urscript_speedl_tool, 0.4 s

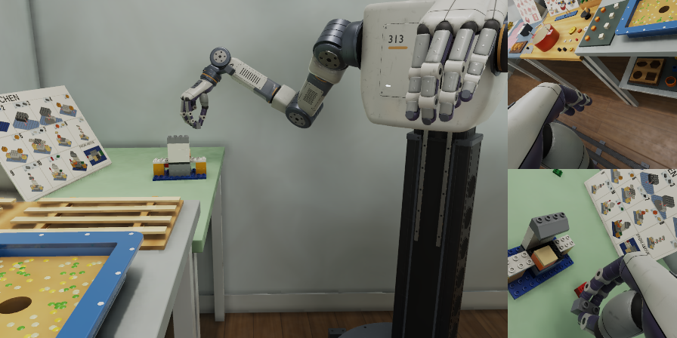R -193 243 1478, -1 100 0, -87 -1 -50, 10, tips 15 32 124, 24 57 126, 6 58 125, -10 42 56, -22 42 51. L 204 65 506, 0 100 0, 64 0 77, 96, tips 15 12 123, 21 -106 124, 4 -106 125, -13 -107 122, -28 -104 102. Base. Camera 1150, 0 26 96, 100 1 0

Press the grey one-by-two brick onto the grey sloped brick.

speedl(in_tool([0.095, 0.097, -0.043, 0.00, 0.00, -1.12]), a=5) # right
rq_move(255) # right
set_thumb([0.000, 0.000, 0.000]) # right
set_index([0.000, 0.000, 0.000]) # right
set_middle([0.000, 0.000, 0.000]) # right
set_ring([0.000, 0.000, 0.000]) # right
set_little([0.000, 0.000, 0.000]) # right
speedl(in_tool([0.000, 0.000, 0.000, 0.00, 0.00, 0.00]), a=5) # left
rq_move(0) # left
set_thumb([0.000, 0.000, 0.000]) # left
set_index([0.000, 0.000, 0.000]) # left
set_middle([0.000, 0.000, 0.000]) # left
set_ring([0.000, 0.000, 0.000]) # left
set_little([0.000, 0.000, 0.000]) # left
set_base([0.000, 0.000, 0.000])
